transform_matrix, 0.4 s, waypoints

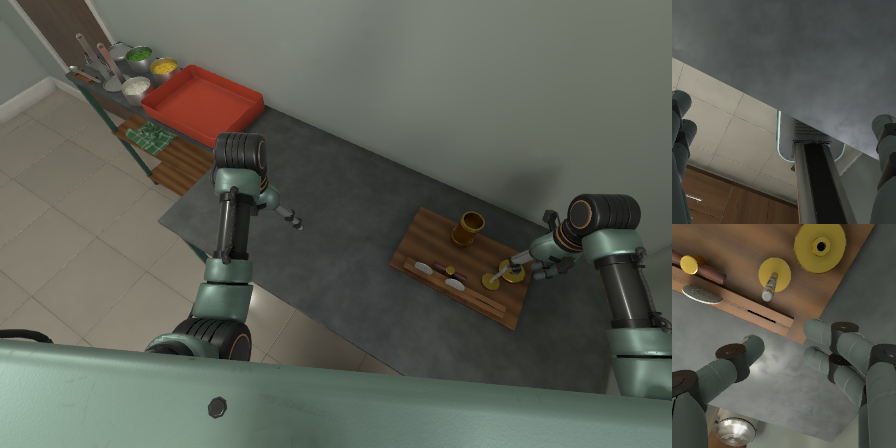R 430 -403 181, -1 0 -100, 4 -100 0, 28, tips 0 -23 145, 12 22 146, -12 22 146. L 479 195 218, 0 0 -100, 0 -100 0, 126, tips 0 75 145, 12 -74 147, -12 -74 147. Base. Camera 120 4 862, 50 4 -86, 8 -100 0
right matrix: 0.999 0.038 -0.006 0.430 0.038 -0.999 0.001 -0.403 -0.006 -0.001 -1.000 0.181; gripper: 0.028; thumb: 0.000 -0.023 0.145; index: 0.012 0.022 0.146; middle: -0.012 0.022 0.146
left matrix: 1.000 0.000 -0.002 0.479 0.000 -1.000 0.001 0.195 -0.002 -0.001 -1.000 0.218; gripper: 0.126; thumb: 0.000 0.075 0.145; index: 0.012 -0.074 0.147; middle: -0.012 -0.074 0.147
base: 0.000 0.000 0.000

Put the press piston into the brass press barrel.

right matrix: 0.999 0.035 -0.003 0.466 0.035 -0.999 0.002 -0.389 -0.003 -0.002 -1.000 0.180
left matrix: 1.000 0.000 -0.003 0.480 0.000 -1.000 -0.001 0.195 -0.003 0.001 -1.000 0.218
